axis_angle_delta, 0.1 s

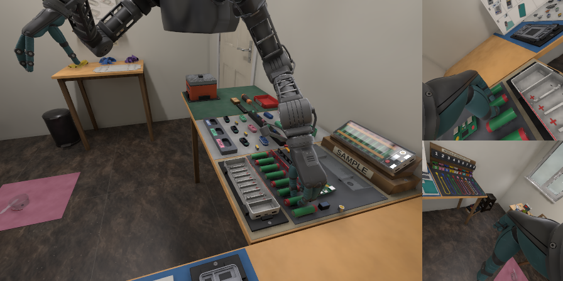R 529 -36 313, 0 0 -100, 100 0 0, 96, tips 15 -12 123, 21 106 124, 4 106 125, -13 107 122. L 233 626 18, 0 0 -100, -52 -86 0, 4, tips 15 -33 124, 16 -60 125, 7 -44 70, -10 -40 62. Base. Camera 659 715 431, -61 -58 -53, -69 73 0

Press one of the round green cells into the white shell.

left position: 0.0 0.0 0.6; gripper: 0.0; thumb: 0.1 -1.1 -0.3; index: 0.1 0.9 -0.3; middle: 0.0 0.0 -0.3; ring: 0.0 0.0 -0.3
base: 0.0 0.0 0.0
